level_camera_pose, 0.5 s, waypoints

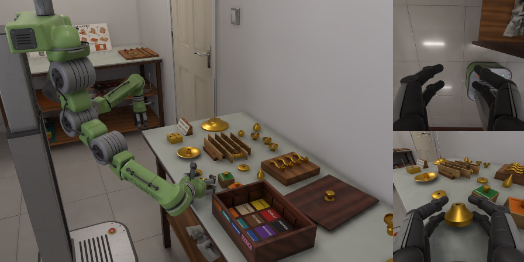R 8 680 1043, 35 32 88, 93 0 -37, 36, tips 18 -26 147, 18 26 147, -18 33 147, -18 -33 147. L -331 754 1728, 0 100 0, 38 0 -93, 57, tips 18 36 147, 18 -37 147, -18 -37 147, -18 37 147. Base. Camera 1495, -1 42 91, 100 2 0
R502670511535532588593500463036t500500500i500500500m500500500r500500500 L417689682500600500538500407057t500500500i500500500m500500500r500500500 B500500500

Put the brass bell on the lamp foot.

R502671510535534587593500463036m500458483r500542483 L417689682500600500538500407058
